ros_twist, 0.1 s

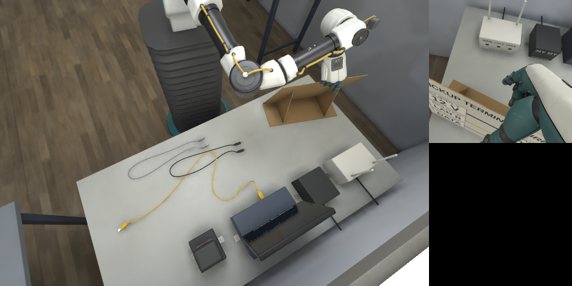R 449 -483 1079, 35 31 -88, -3 -94 -34, 70, tips 16 -12 123, 16 103 125, 6 43 75, -10 40 66, -22 39 59. Base. Camera -131 -863 1682, 12 37 -92, 96 -28 1

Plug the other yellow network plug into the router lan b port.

twist: {linear: {x: -0.052, y: -0.087, z: 0.012}, angular: {x: -0.07, y: 0.16, z: -0.35}}
gripper: {position: 0.057}
thumb: {thumb_x: -0.010, thumb_y: 0.143, thumb_z: 0.018}
index: {index_x: -0.016, index_y: -0.108, index_z: 0.014}
middle: {middle_x: 0.000, middle_y: 0.000, middle_z: 0.000}
ring: {ring_x: 0.000, ring_y: 0.000, ring_z: 0.000}
little: {little_x: 0.000, little_y: 0.000, little_z: 0.000}
cmd_vel: {linear: {x: 0.000, y: 0.000}, angular: {z: 0.00}}
